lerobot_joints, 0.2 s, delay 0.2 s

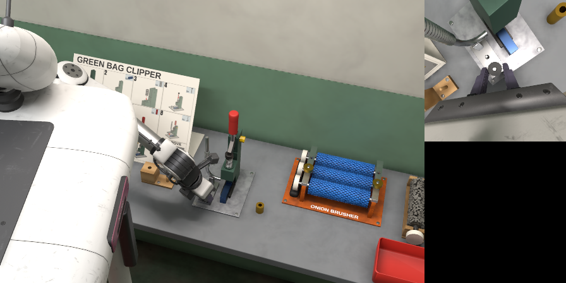R joints -14 95 117 131 -47 -65 88, 545 -306 34, 34 -26 -90, -62 -79 0, 33. Torso joints 654. Base. Camera -556 -386 1291, 73 4 -69, 6 -100 1
{"j1.pos": -13.6, "j2.pos": 95.1, "j3.pos": 117.4, "j4.pos": 130.7, "j5.pos": -47.4, "j6.pos": -64.8, "j7.pos": 87.5, "grip.pos": 30, "t1.pos": 654.4, "forward.pos": 0.0, "left.pos": 0.0, "turn_left.pos": 0.0}

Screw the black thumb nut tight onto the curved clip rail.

{"j1.pos": -13.3, "j2.pos": 95.1, "j3.pos": 117.3, "j4.pos": 130.1, "j5.pos": -47.8, "j6.pos": -64.5, "j7.pos": 87.9, "grip.pos": 0, "t1.pos": 654.4, "forward.pos": 0.0, "left.pos": 0.0, "turn_left.pos": 0.0}
